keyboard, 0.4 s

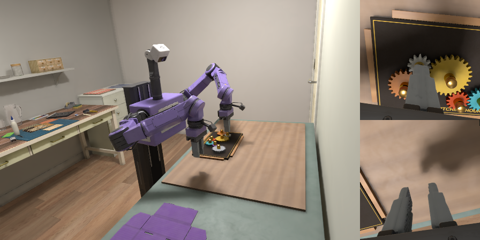R 31 457 926, 0 100 0, -56 0 -83, 27. L 216 487 1240, 0 100 0, -53 0 -85, 0. Base. Camera 1356, -3 31 95, 99 11 0

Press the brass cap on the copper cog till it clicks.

L> a22 f1 w31
